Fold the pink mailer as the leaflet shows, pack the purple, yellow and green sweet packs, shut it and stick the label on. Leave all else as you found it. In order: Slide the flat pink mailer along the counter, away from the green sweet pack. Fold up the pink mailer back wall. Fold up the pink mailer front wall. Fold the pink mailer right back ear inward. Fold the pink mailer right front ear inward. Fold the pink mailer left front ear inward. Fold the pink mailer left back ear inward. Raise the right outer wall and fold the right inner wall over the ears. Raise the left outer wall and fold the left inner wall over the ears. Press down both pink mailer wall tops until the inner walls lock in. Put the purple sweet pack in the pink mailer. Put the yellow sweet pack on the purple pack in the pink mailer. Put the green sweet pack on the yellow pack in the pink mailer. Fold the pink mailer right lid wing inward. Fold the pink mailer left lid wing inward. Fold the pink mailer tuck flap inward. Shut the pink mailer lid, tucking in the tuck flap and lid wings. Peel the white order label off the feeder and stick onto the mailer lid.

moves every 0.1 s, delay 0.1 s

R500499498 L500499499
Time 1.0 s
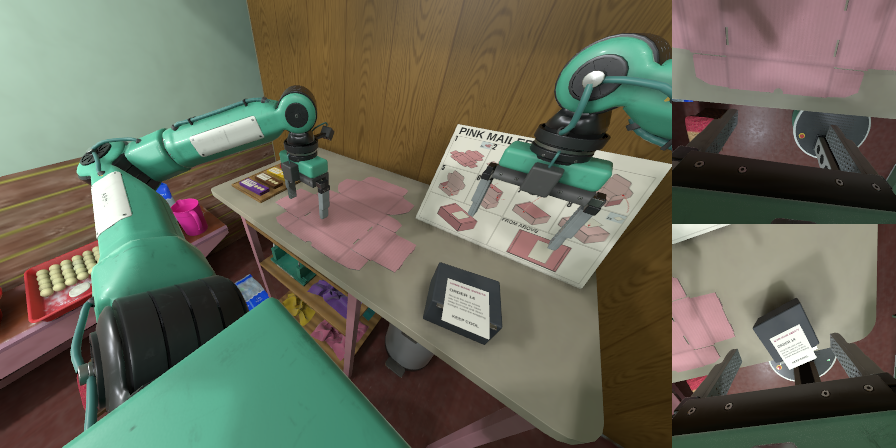C540 R573562323500600500570500429110e618519243 L480580364499600500571500429110e392550352 E545540

R500498498 L500497498
R500494499e499496502 L500493498e501494500
R500488499e499489502 L500488498e500488500
R500482498e500483501 L500483499e500482500
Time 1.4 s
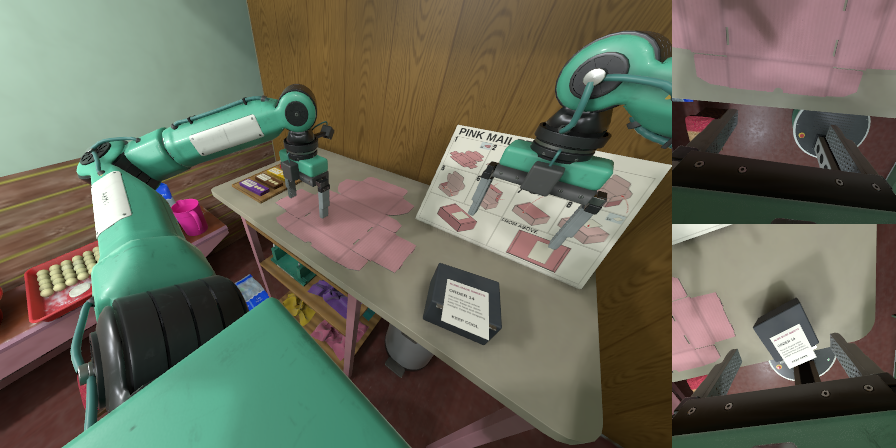C540 R573561323500600500570500429110e618519243 L480580364499600499571500429110e392550352 E545540

R500478498e500480501 L500478499e501478500
R500473498e499478501 L500473499e501475501
R500472498e498478502 L500472498e501475501
R500475498e499479501 L500474498e501476501
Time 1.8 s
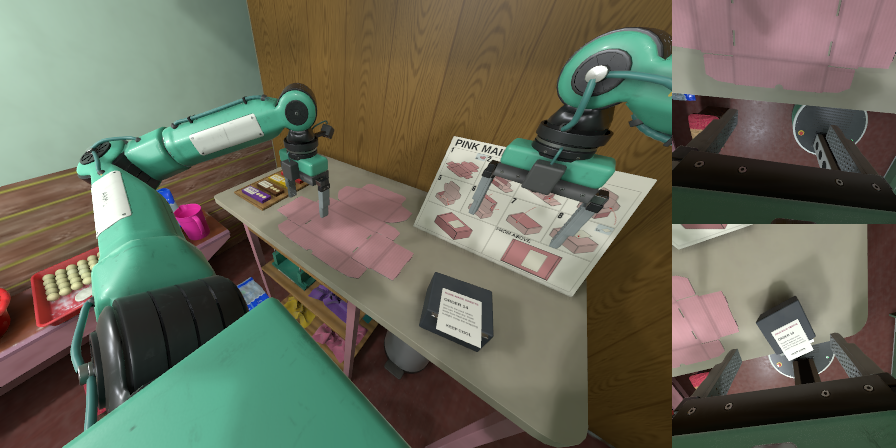C540 R573560323500600500570500429110e618520243 L480579364499600499571500429110e392551352 E545540

R500478499e499479502 L500477498e501477500
R500478499e499479502 L500478499e501478500
R500479498e500480502 L500479499e500478500
R500478498e500479501 L500477499e500477500
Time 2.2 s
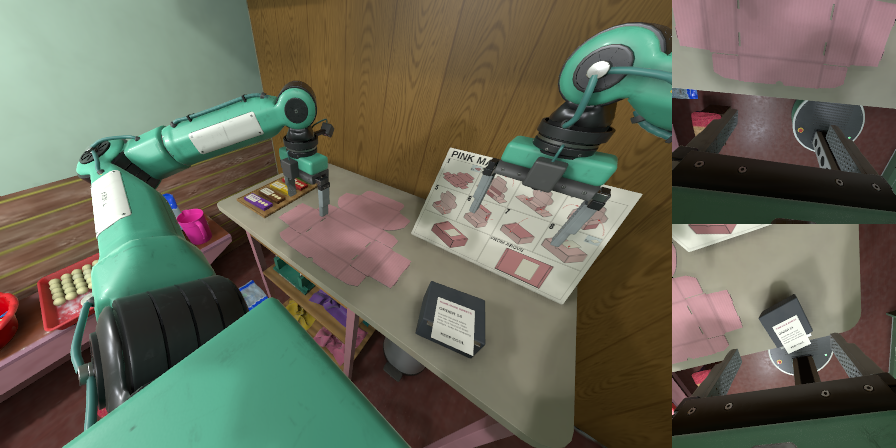C540 R573560323500600500570500429110e618518243 L480578364499600499571500429110e392550352 E545540

R500477498e500479501 L500476498e501477500
R500478498e499480502 L500478498e501478500
R500478498e499481502 L500478498e501478500
R500479499e499481502 L500478499e501479500
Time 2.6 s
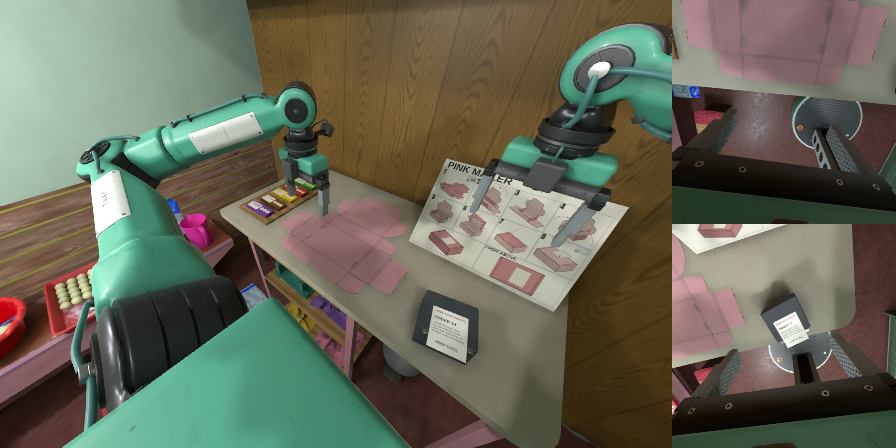C540 R573560323500600500570500429110e618519243 L480578364499600499571500429110e392551352 E545540

R500480498e500481502 L500480499e501480500
R500478498e500480502 L500479498e500478500
R500476498e499478501 L500476498e501476500
R500480498e499481502 L500479498e501479500
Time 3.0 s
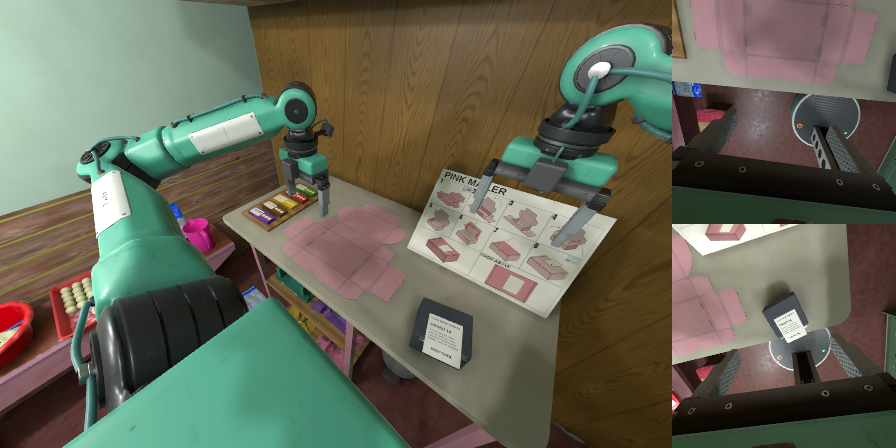C540 R573560323500600500570500429110e618520243 L480578364499600499571500429110e392551352 E545540

R499481498e499482502 L500480498e501480500
R500481499e500482502 L500481498e500480500
R500479499e500480502 L500479499e500478500
R500480498e500480502 L500480499e500477500
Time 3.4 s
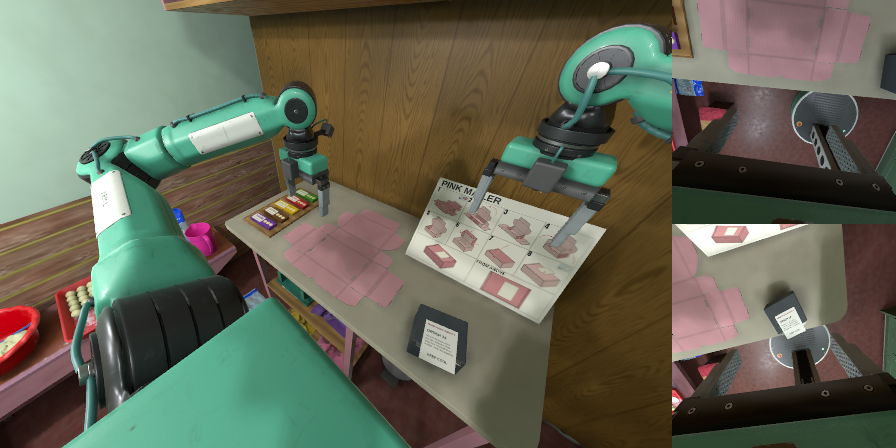C540 R573560323500600500570500429110e618520243 L480579364499600499571500429110e392551352 E545540

R500484497e501483501 L500483498e500480500
R500490498e500489501 L500489498e500488500
Le500493500
hold
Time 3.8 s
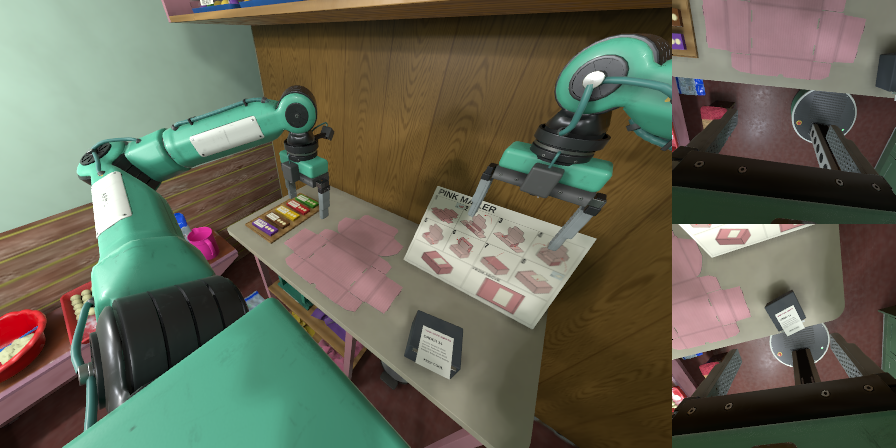C540 R573562323500600500570500429110e618519243 L480580364499600499571500429110e392551352 E545540

hold
hold
hold
B500502500
B499508501
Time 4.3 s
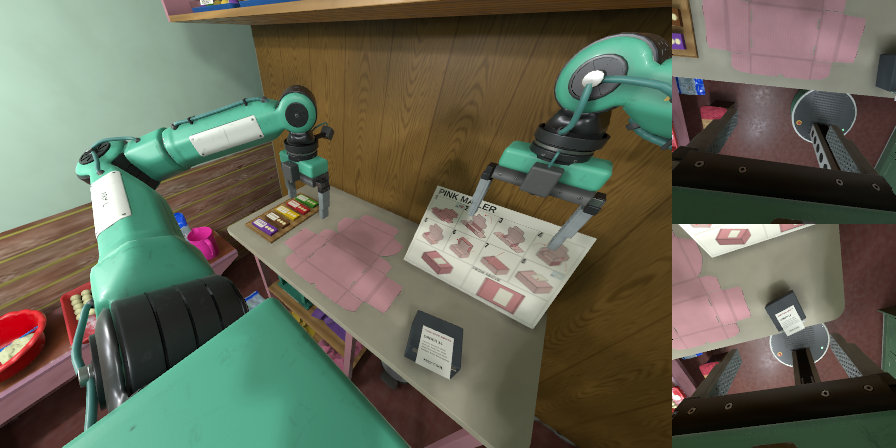C540 R573562323500600500570500429110e618519243 L480580364499600499571500429110e392550352 E545540

B497517501
B496526502
L496500500 B495535503
B494542504
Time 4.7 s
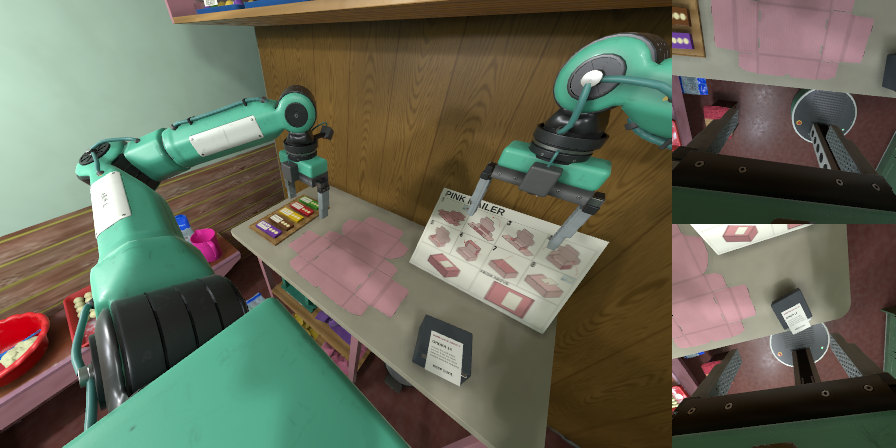C540 R572562323500600501570500429110e617519244 L480580364499600500571500429110e391550352 E545540

B492549504
L499499499 B491554505
B491559505
B491563505
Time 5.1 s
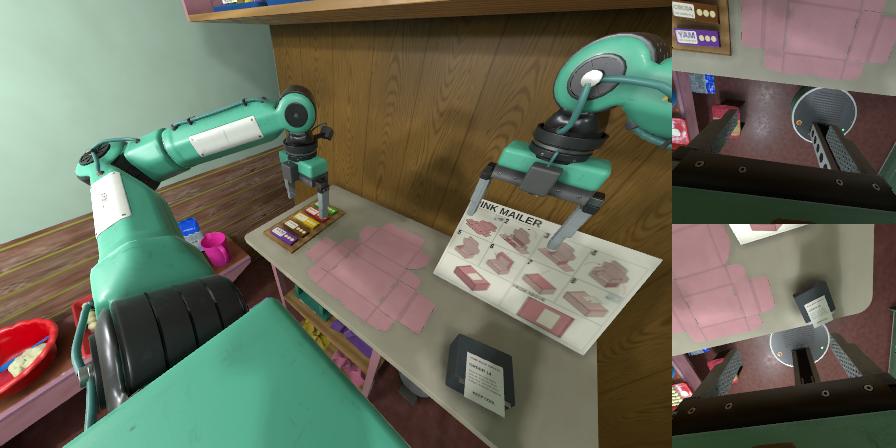C540 R572562323500600500570500429110e617519243 L480580364499600499571500429110e391550352 E545540

B490565505
B489567506
B489568506
B490566506
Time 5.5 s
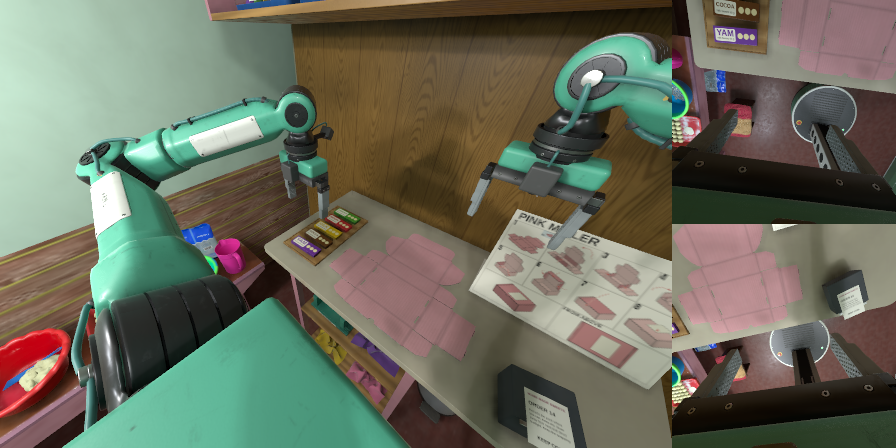C540 R572562323500600500570500429110e621519240 L480580364499600499571500429110e395550350 E545540

B491564506
B491561505
B492556505
B492551505
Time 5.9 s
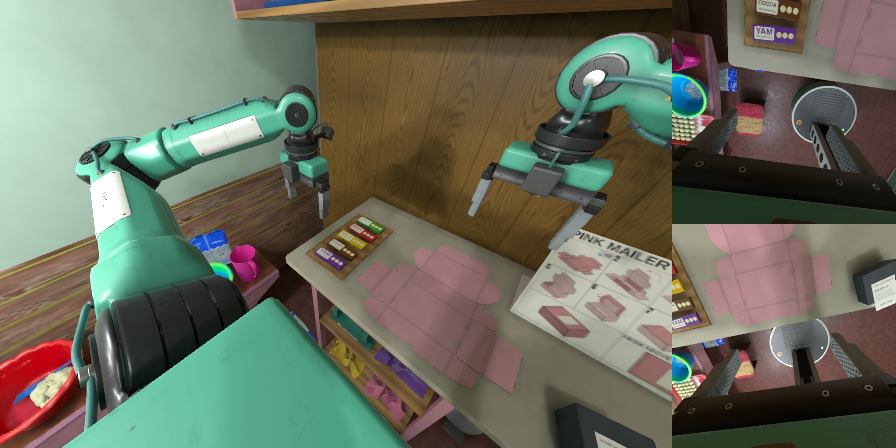C540 R573562323500600500570500429110e621519240 L480580363499600499571500429110e395550350 E545540

B493545504
B494537503
B496529502
B497521502
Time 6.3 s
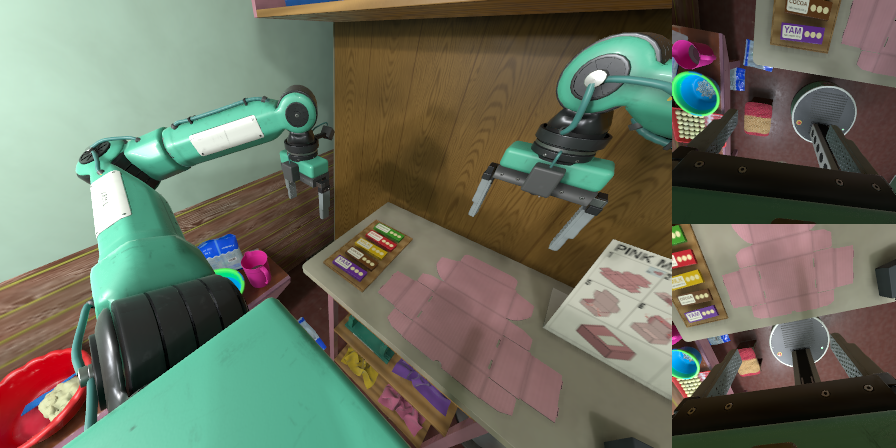C540 R573562322501600500570500429110e621519241 L481580363499600499571500429110e394550350 E545540

B498513501
hold
hold
hold
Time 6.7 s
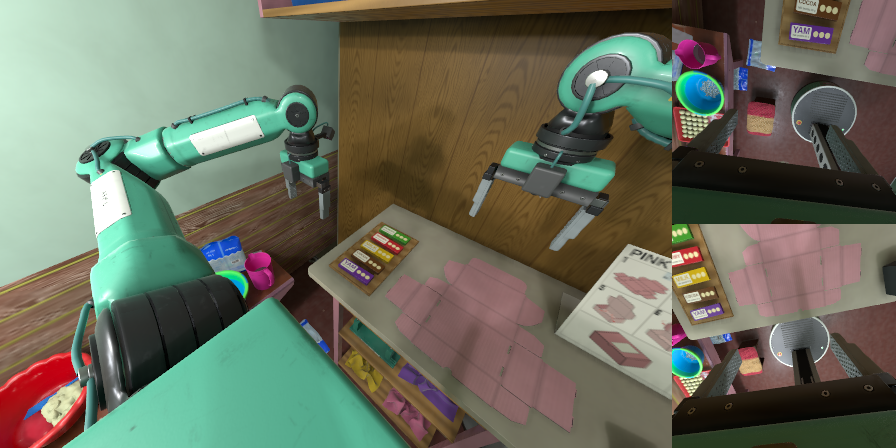C540 R573562323500600500570500429110e619519242 L480580363499600499571500429110e392550352 E545540

hold
hold
hold
E486503
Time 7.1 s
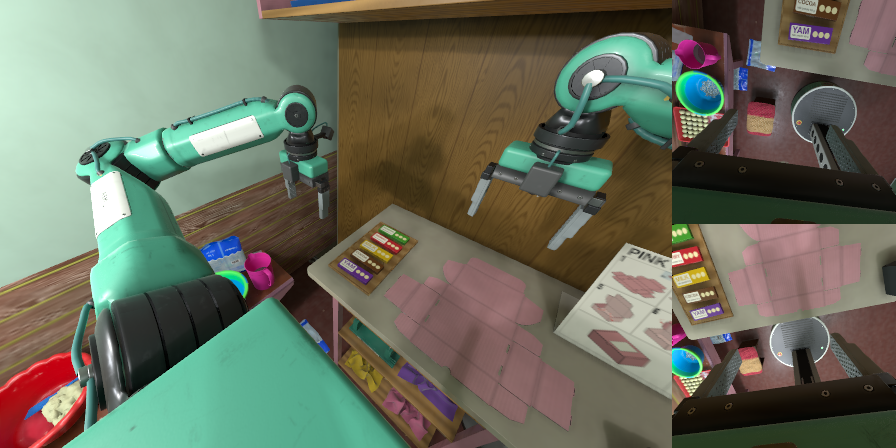C540 R572562323500600500570500429110e618519243 L480580364499600499571500429110e392550352 E545540

E459509
E424517
E393524
E375529
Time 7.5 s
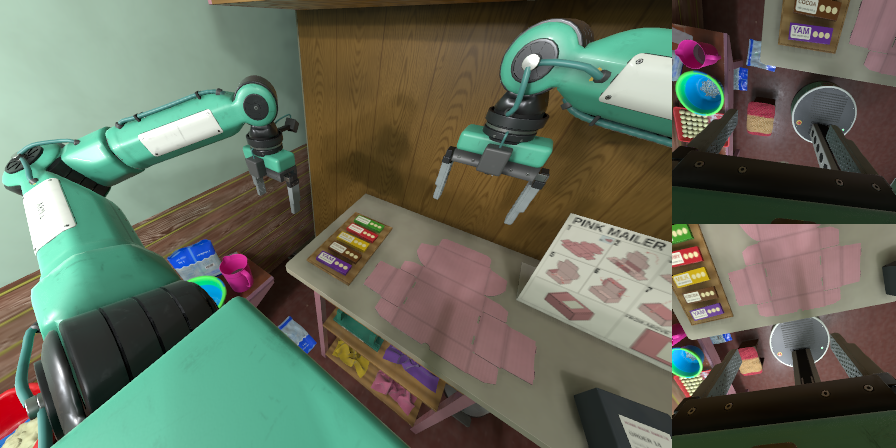C542 R554561335500600500582500443110e614518265 L456579359499600499582500443110e371549331 E534542

E374529
E391525
E424517
hold
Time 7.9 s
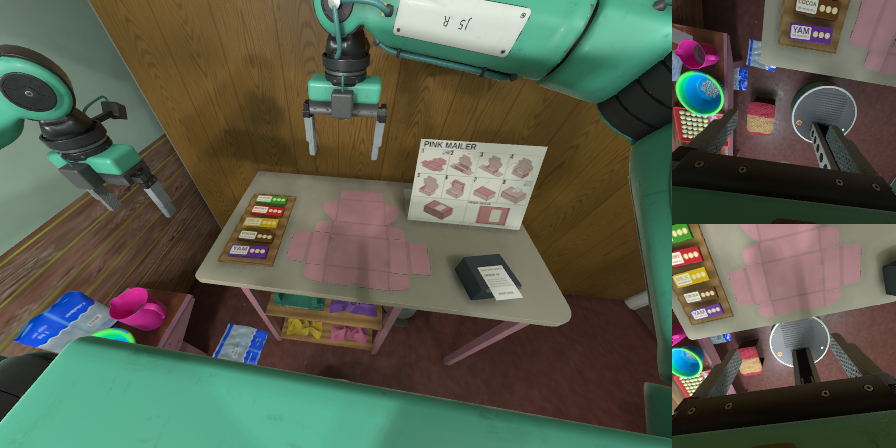C549 R497559351500600500599500489110e583516318 L399577324500600499600500490110e338547259 E506549

hold
hold
hold
hold
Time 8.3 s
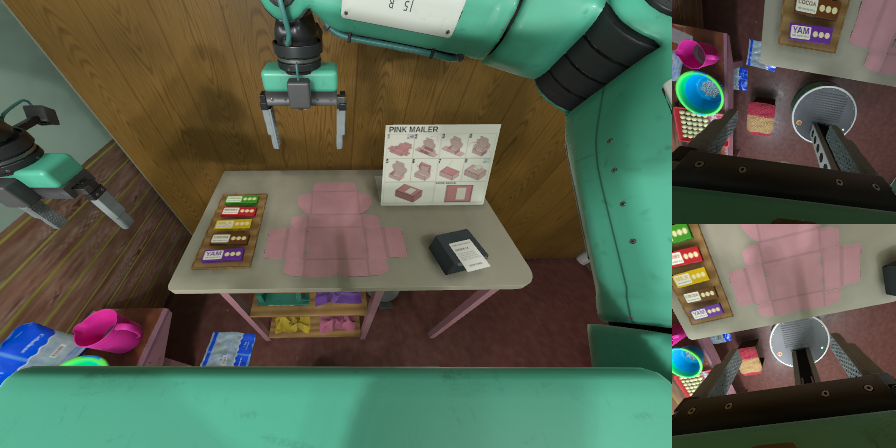C550 R485558351500600500600500499110e574515326 L391576314500600499600500500110e336547244 E500550

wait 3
R500500497499501502500
R496502495497504505500
R493504492494506508500e504508503
R490505490492509510500e505509503
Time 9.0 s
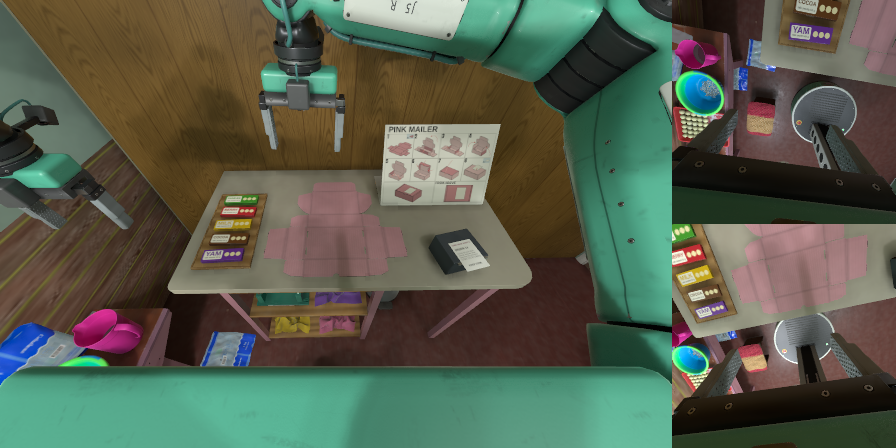C550 R483559349494600496600506494110e575517327 L391576314500600499600500500110e336547244 E500550

R486505487489512513500e508511503
R482504485485515516500e510515504
R480500484482517517500e512519505
R478496483478520519500e514522505
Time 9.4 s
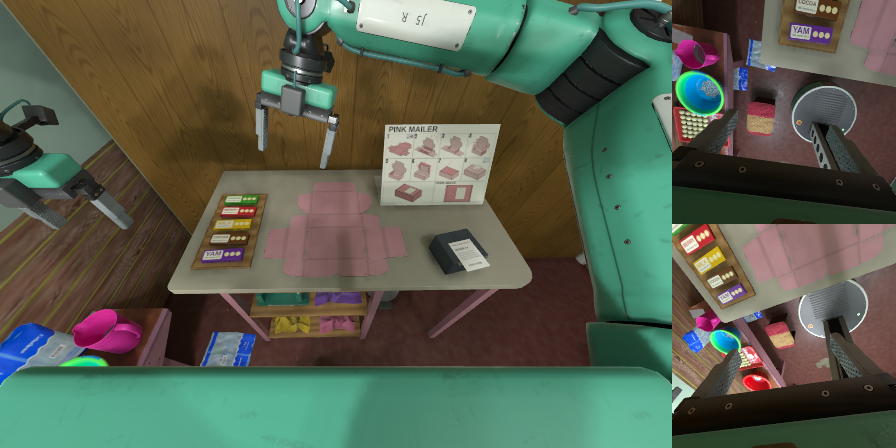C550 R477561345474595483595521475110e578521328 L391576314500600499600500500110e336547244 E500550

R477492484474524520500e517525504
R477486486469528520500e519527503
R479479491464529519500e520529502
R482473498459531519500e522531501
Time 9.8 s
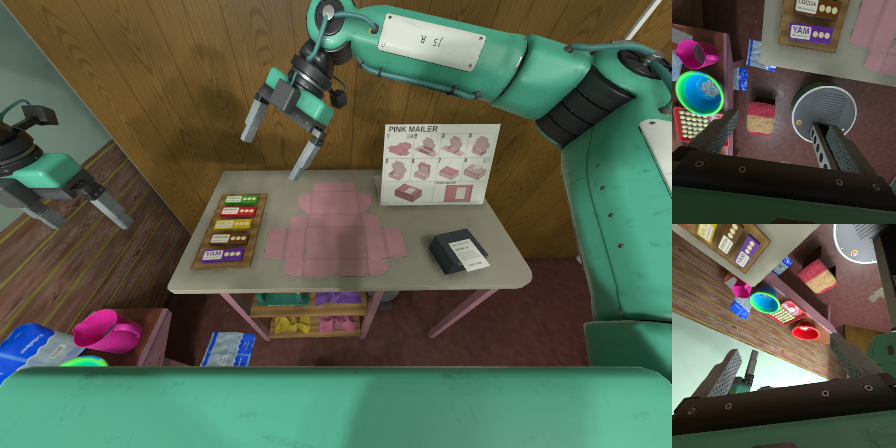C550 R467557339441573465571526435110e585530329 L391576314500600499600500500110e336547244 E500550

R486468508453533519500e522533500
R493466519449533518500e523534498
R501468531444533517500
R509472542438533516500
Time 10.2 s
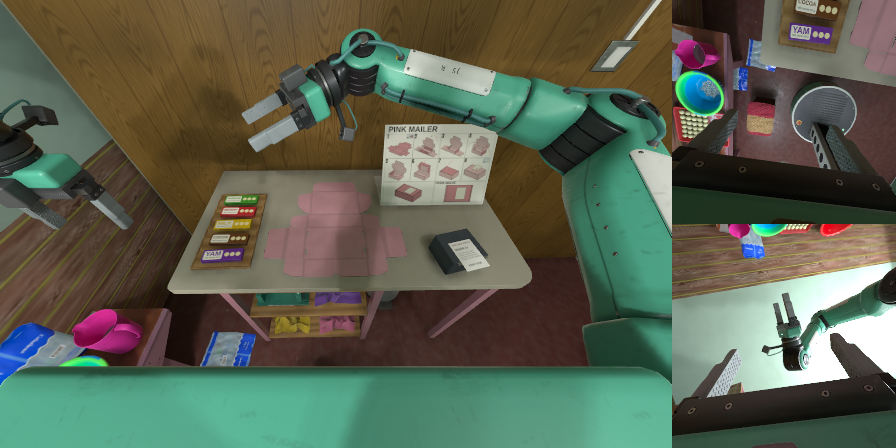C550 R461545344410527466530482406110e595542329 L391576314500600499600500500110e336547244 E500550

R519480553435531516500
R529492563432530517500
R538507569430529518500
R547524569428528518500
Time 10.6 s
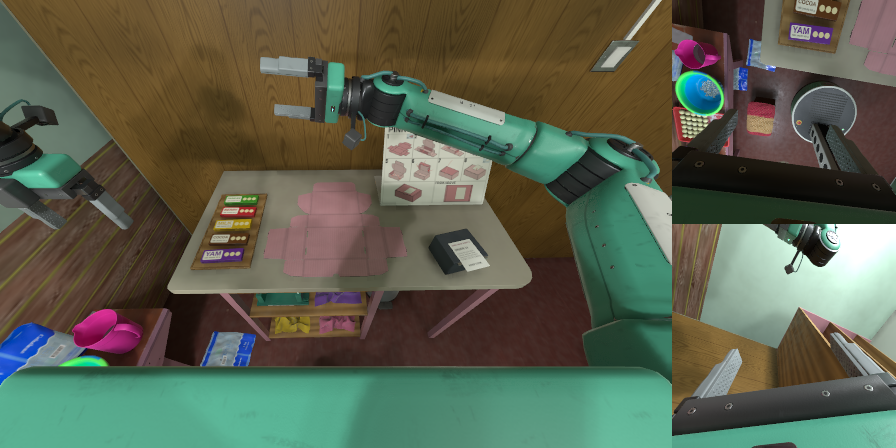C550 R470539367401488505508413451110e605557325 L390576314500600499600500500110e336547244 E500550

R554542566428528519500
R560560558429528519500
R562574545430528519500
R562581531433529518500e520524480
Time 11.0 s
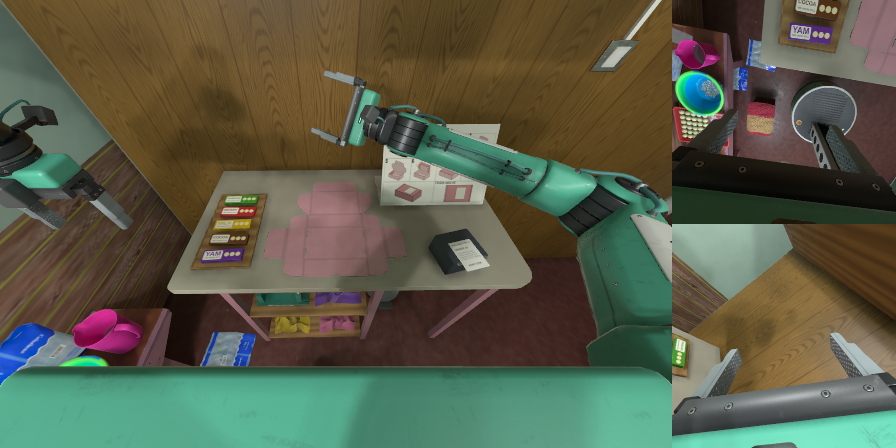C550 R492558394417494555533415542110e616570317 L390576314500600499600500500110e336547244 E500550

R557583517439529515500e517516483
R551578506445529511500e513506488
R544567498451527506500e507497495
R537553492458525502500e503487501
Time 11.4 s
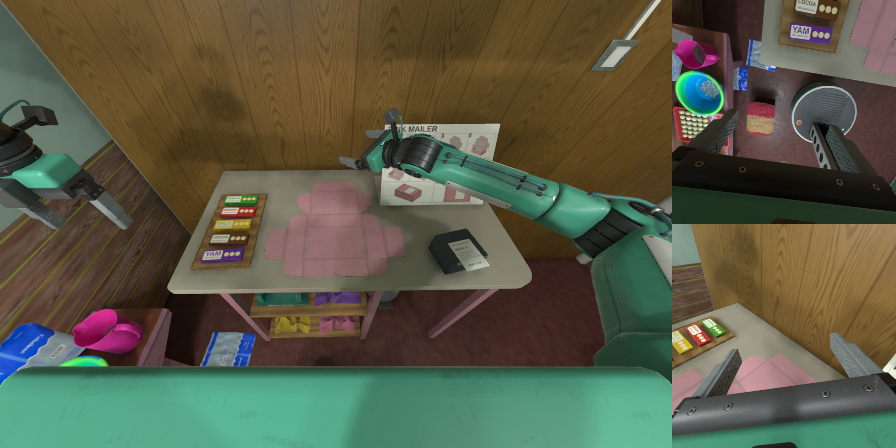C550 R515592400442536573570478567110e624577310 L390576314500600499600500500110e336547244 E500550

R533542488463524498500e499480506
R531533484468523495500e496479508
R530525480471521493500e495480508
R529520478474519493500e497481506
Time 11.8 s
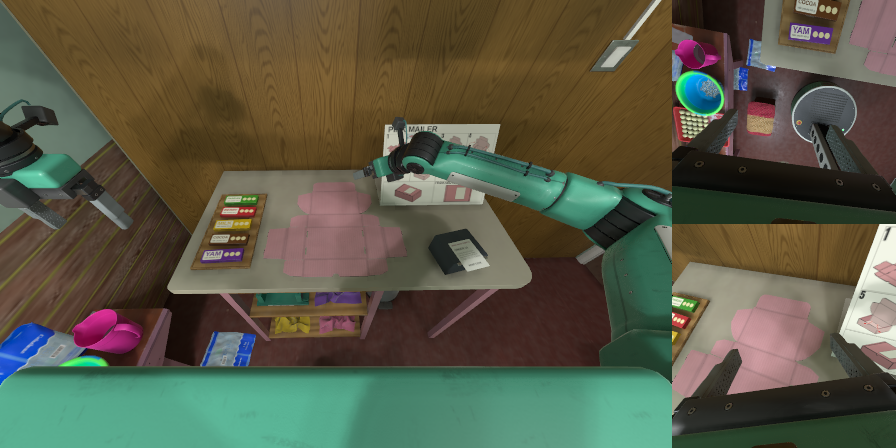C550 R530610394469576558592507540110e624569311 L390577314500600499600500500110e336547244 E500550

R528515478478518493500e496482506
R526511478481516493500e496485505
R523506479483514493500e495488505
R519504480486512493500e496490504
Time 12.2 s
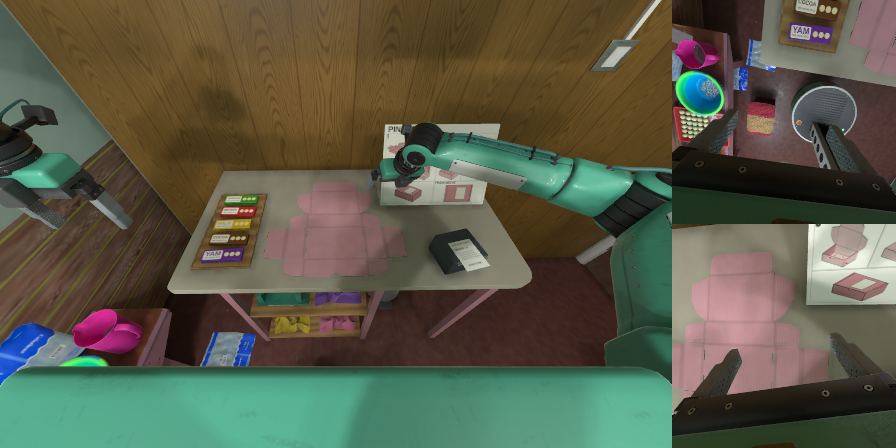C550 R539615386487590541598507517110e624564312 L390576314500600499600500500110e336547244 E500550

R516502483489510494500e496490504
R512501487492508496500e497492503
R509499491494506497500
R506499494496503498500
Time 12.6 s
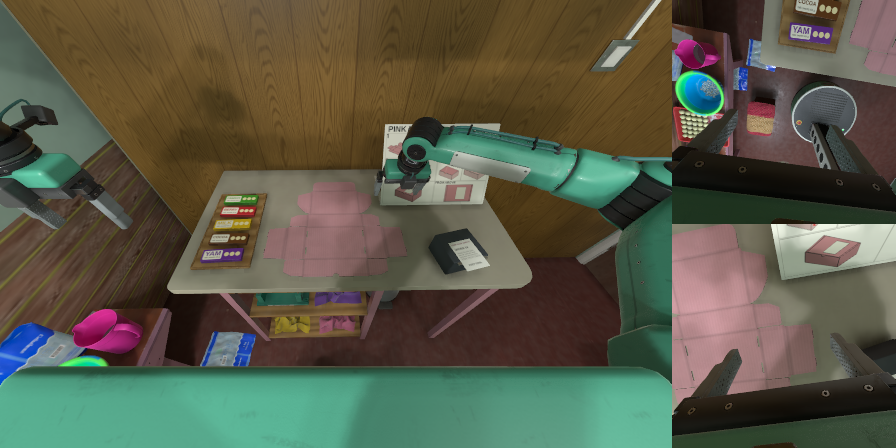C550 R545616380498596528600501503110e623559313 L390576314500600499600500500110e336547244 E500550

hold
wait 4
R501499498
hold
hold
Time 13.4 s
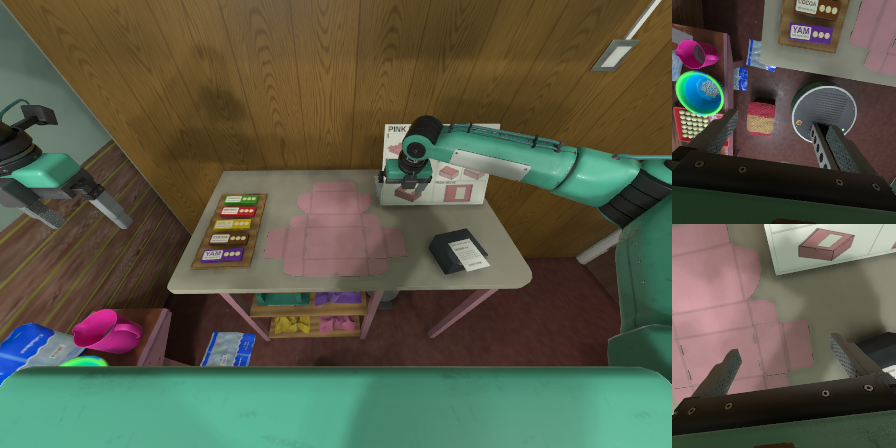C550 R546616379500597526600500501110e623559314 L390576314500600499600500500110e336547244 E500550

R501499498
hold
R501503500500500500460 L503501501500500500460
R501521506500500500460 L513513513502500500460
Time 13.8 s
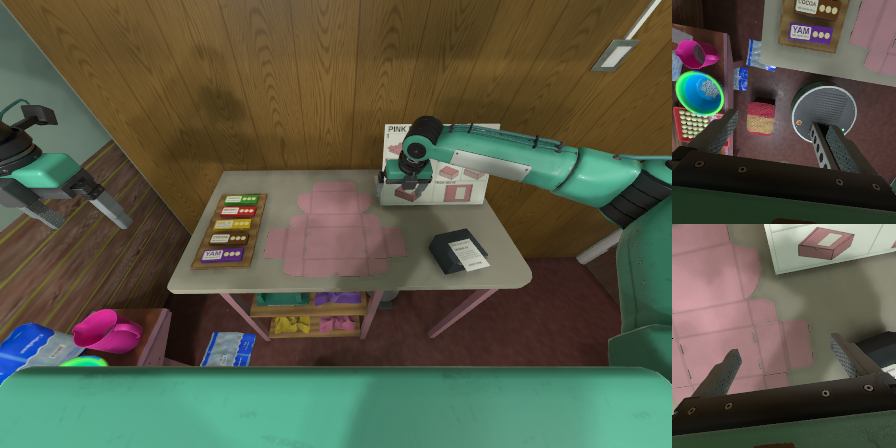C550 R546616379500597526600500501109e623559313 L390576314500600499600500500109e336547244 E500550

R501542512500500500460 L523527527503500500460e505480525
R501555516500500500460 L530535535504500501460e508480537
R501556518501500501460 L531536537504500500460e509487541
R500556516501500501460 L531536536505500500460
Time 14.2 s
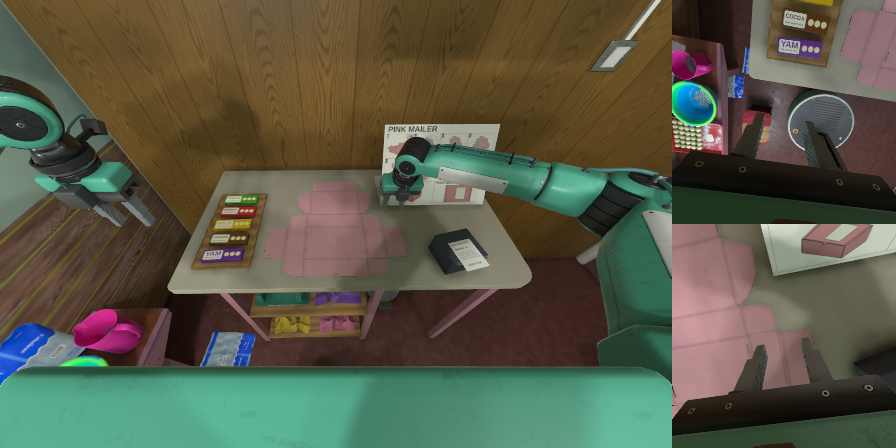C550 R546633384500597525600500501032e620566315 L399588326499600503600501500036e338541252 E500550

R501551514501500500476 L531535534505500500471
R501532508 L531534534505500500500
L531534534504500499500
R500499499 L531535534504500499500
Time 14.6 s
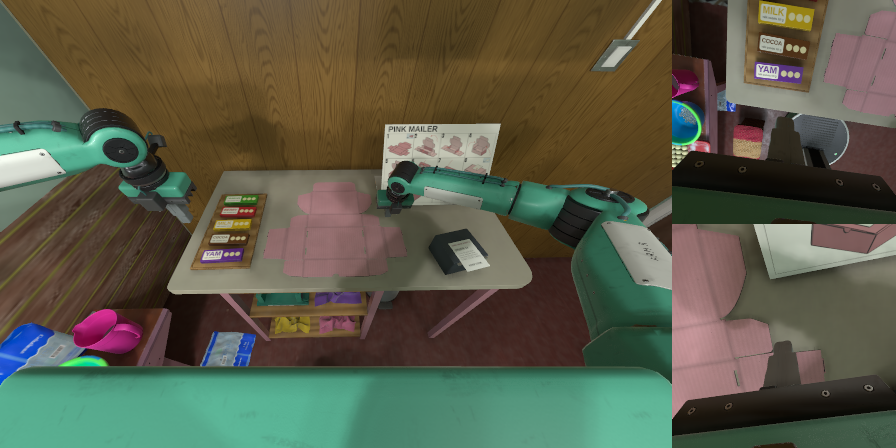C550 R546651389500597526600500501000e615576317 L411602340499600508600501500000e344535270 E500550

L531536535505500500500e526496549
L531536536505500500500e528499548
L530535536505500500500e530503546
L530535535505500500500e531508544
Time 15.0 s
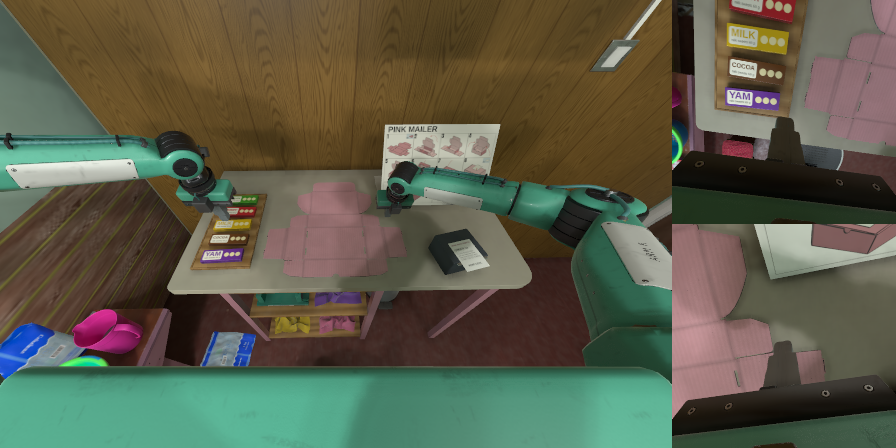C550 R546651389500597526600500501000e615576317 L424618355499599513600500501000e354533289 E500550

L530535535505500499500e534511543
L530534534504500499500e534515540
L530534535504500500500e535520538
L531535535505500500500e537521536
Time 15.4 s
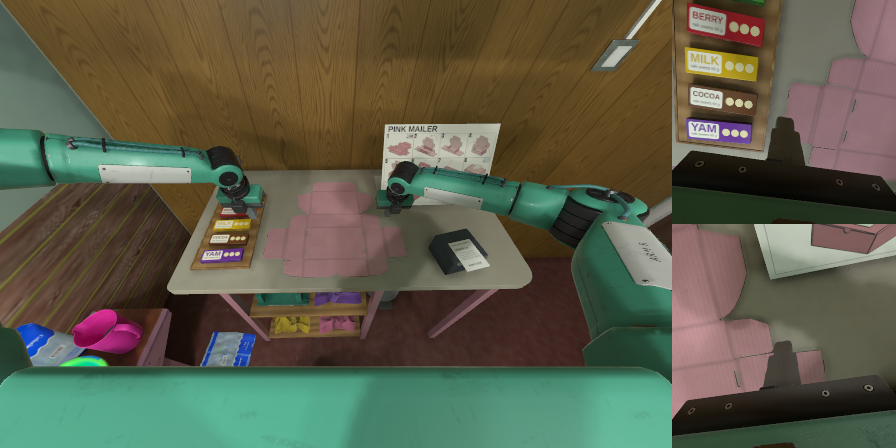C550 R546651389500597526600500501000e615576316 L436632369500598518600500501000e367537306 E500550

L530535535505500500500e539524534
L530535535505500500500e540525531
L528532532504500500500e538524526
L518520520503500500500
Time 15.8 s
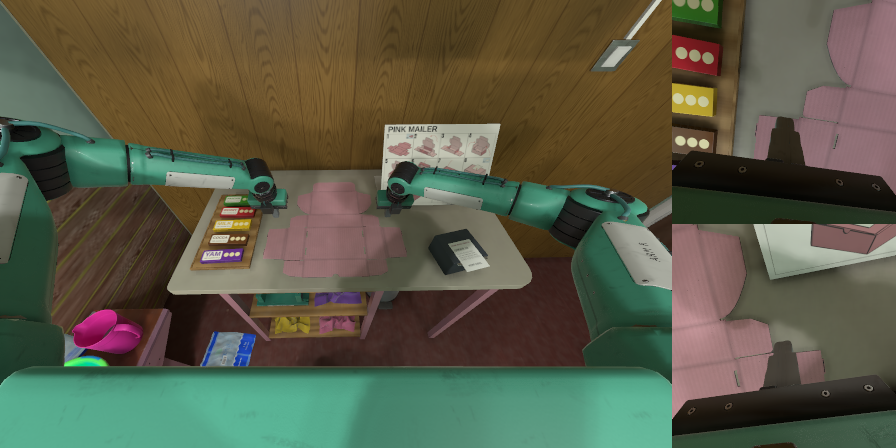C550 R546651389500597526600500501000e615576316 L448647384499597524600500501000e382546320 E500550

L507507507
hold
hold
hold
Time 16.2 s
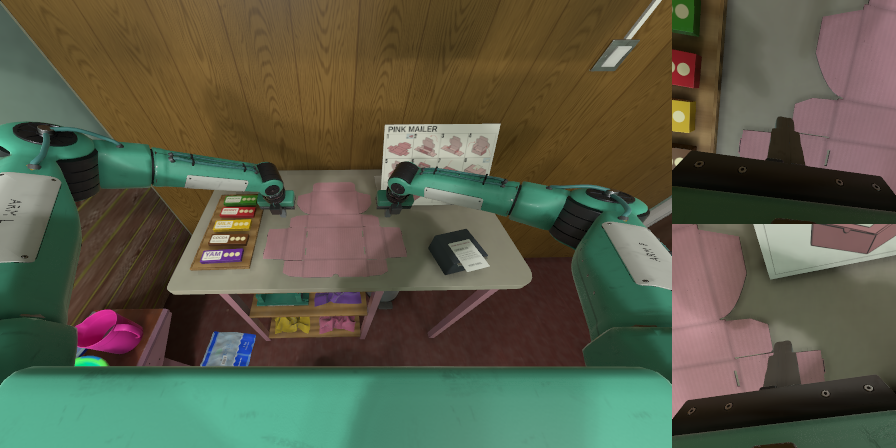C550 R546651389500597526600500501000e615576316 L451651388499597525600500501000e388550324 E500550

hold
R500499500
R500499500 L500498499
hold
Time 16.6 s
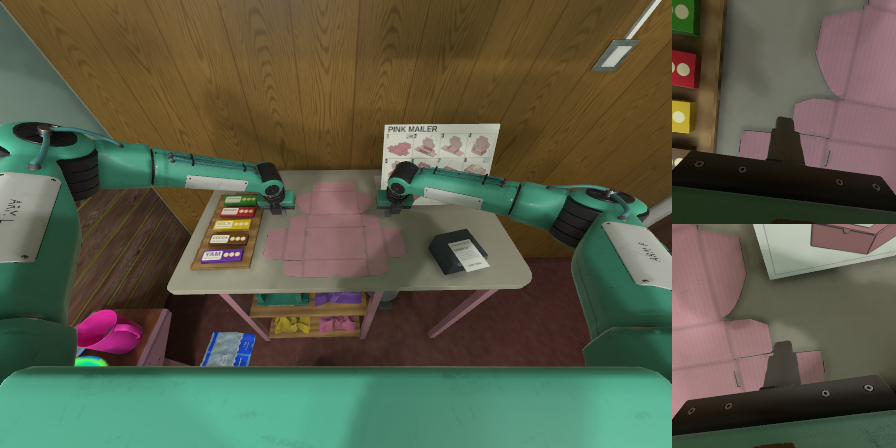C550 R546651389500597526600500501000e615576316 L451651388499597526600500501000e388550323 E500550

hold
hold
R499510499 L498510497
R499521499e492510503 L497520495
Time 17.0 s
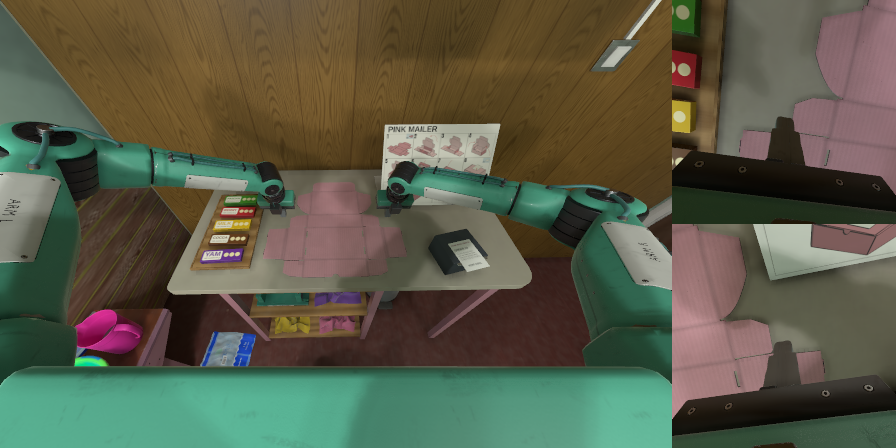C550 R546651389500597526600500501000e615576316 L451651388499597526600500501000e388550324 E500550

R499524499e493510502 L496523494
R500518500e494507502 L498519496
R500514499 L499515498
R500511499 L500512499
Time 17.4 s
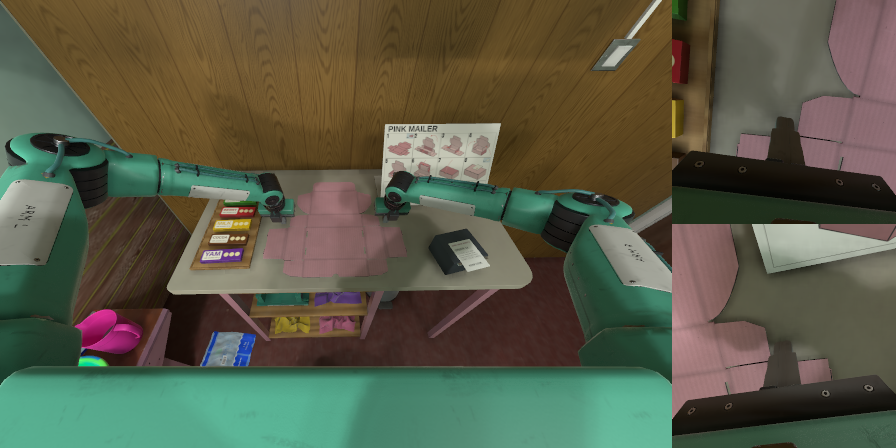C550 R545660389500597526600500501000e613579317 L450660386499597525600500501000e388555324 E500550

R500506499 L500506499
R500502499
hold
hold
R500501494 L500501494
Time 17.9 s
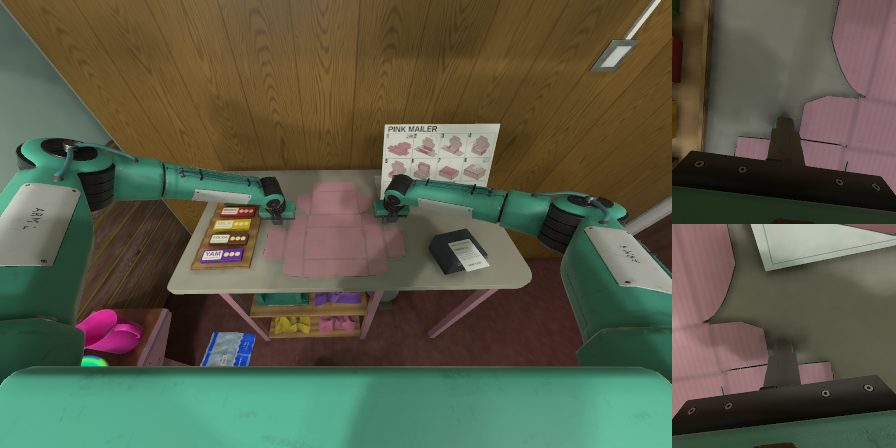C550 R545662390500596526600500501000e612580317 L450662387499597526600500501000e389557325 E500550

R500500488 L500500488e493507496
R501500480 L500500479e488510493
R501500473 L500500473
R501500468 L501500468
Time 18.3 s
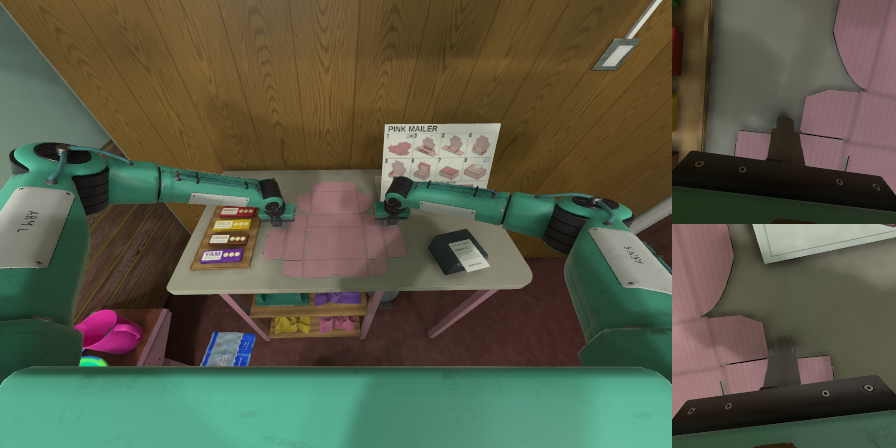C550 R545662386500596527600500501000e614580315 L450662382499596526600500501000e386558322 E500550

R501501467 L501500467
R501501467 L501501466
R501501466 L501501467e490498494
R501501465 L500501467e492499495
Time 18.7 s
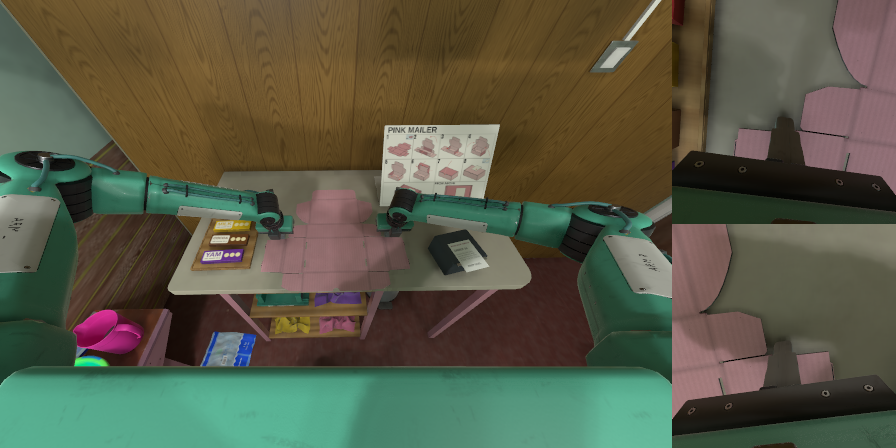C550 R545663374500596527600500501000e620581311 L450663370499596526600500501000e381559319 E500550

R501501465e511501491 L500501466e491501495
R501501464e510498492 L501501465e492502493
R501501466 L501501466e493503495
R500501474 L501501474499500500500e496503497
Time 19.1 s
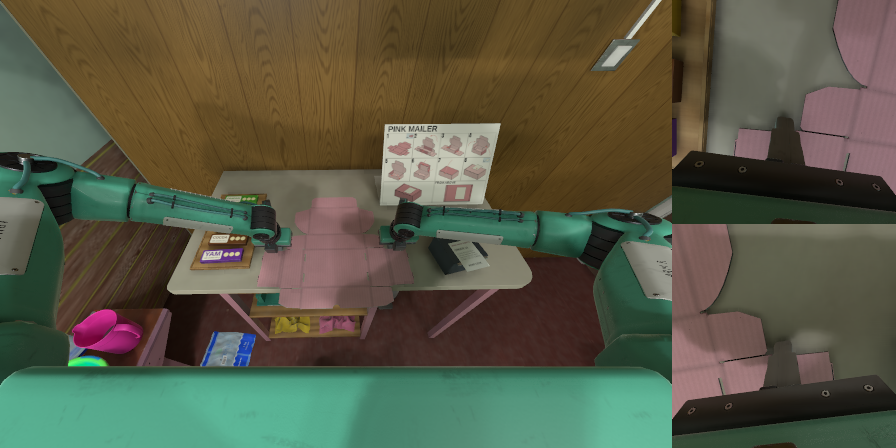C550 R546662360500596528600500501000e625580307 L450662357499596527600500501000e376558317 E500550

R500501483 L500501484e499501499
R500501491 L500501492
R500499496 L500499498
R500489501 L500489502
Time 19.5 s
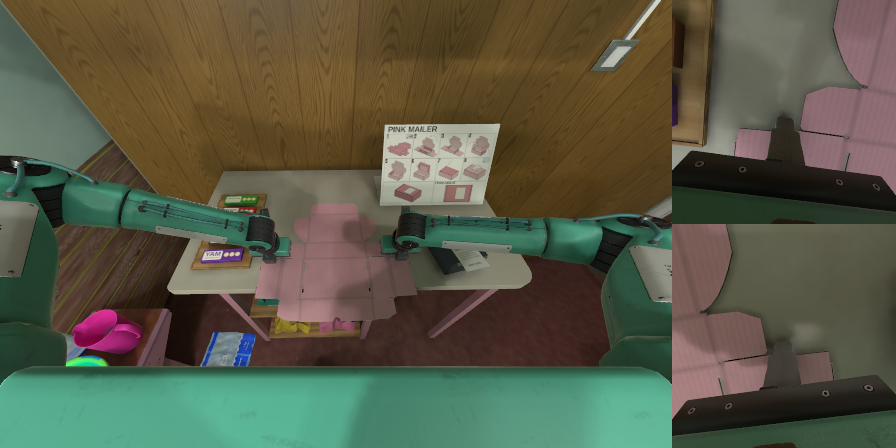C550 R546662353500596527600500501000e628581305 L450662350499596526600500502000e375559315 E500550

R500480505 L500480506
R499482506 L500482505
R500492502
hold
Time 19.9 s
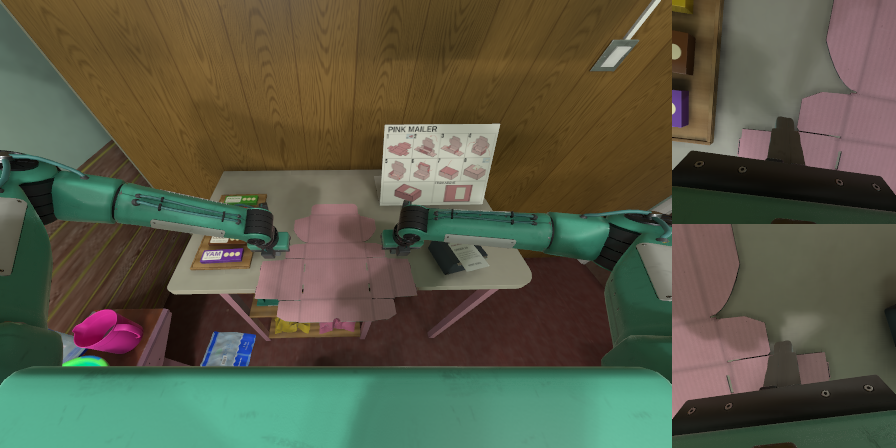C550 R546657354500597526600500501000e628578305 L450657351499597526600500501000e374555315 E500550

R500499500
R499500501499499502500 L504499497501499499540
R498500510496498513500 L524498488505495499540
R498500520493497524500 L545497477509491498540e532517521
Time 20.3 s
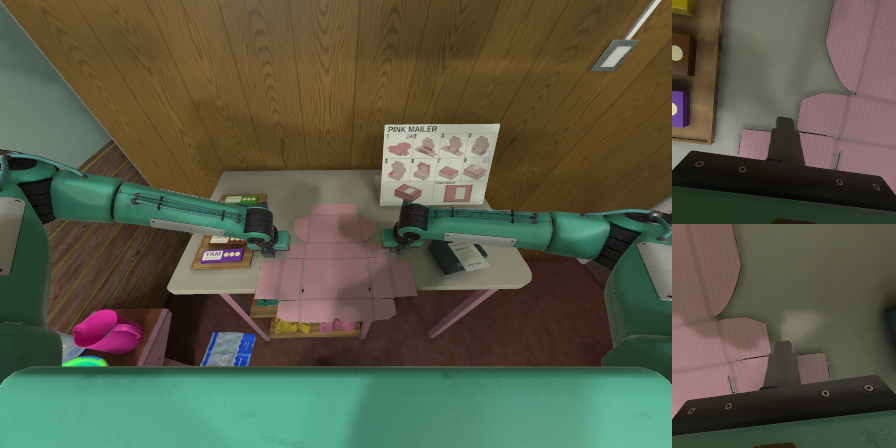C550 R546657355499597526600501502000e628578305 L451657351500596526600500502001e374556315 E500550

R499499526491496530500 L559496472511489498540e543522527
R499498527491496532500 L560496471511489498540e551526527
R498496528492497532500 L559497471512488497540e558528526
R498495528492497532500 L557497470512488497529e564529523
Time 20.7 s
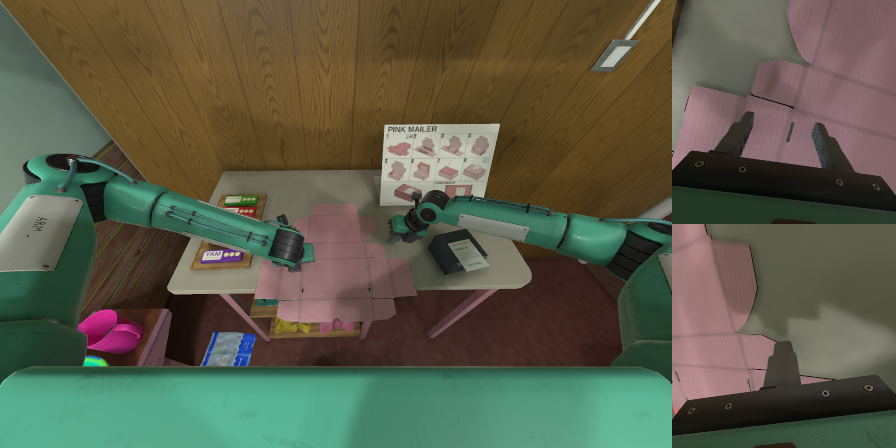C550 R545657366456589511590544505000e633582298 L474655340497591541598496518091e396567327 E500550

R497493528492496532500 L556496470512488497500e570532517
R498493526492496530500 L555497471511489498500e570533511
R498495516495498520500 L546504476509491498500e562531504
L534512482507493498500e547526499
